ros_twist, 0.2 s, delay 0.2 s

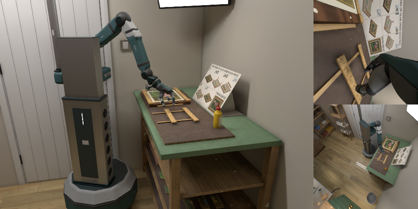R -91 -561 83, -53 -24 -81, 41 -91 0, 28, tips 15 17 124, 15 76 126, 6 43 74. Base. Camera -1482 -783 562, 93 20 -32, 20 -98 -1

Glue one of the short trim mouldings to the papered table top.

twist: {linear: {x: 0.000, y: 0.000, z: 0.000}, angular: {x: 0.00, y: 0.00, z: 0.00}}
gripper: {position: 0.028}
thumb: {thumb_x: 0.000, thumb_y: 0.000, thumb_z: 0.000}
index: {index_x: 0.000, index_y: 0.000, index_z: 0.000}
middle: {middle_x: 0.000, middle_y: 0.000, middle_z: 0.000}
cmd_vel: {linear: {x: 0.000, y: 0.000}, angular: {z: 0.00}}
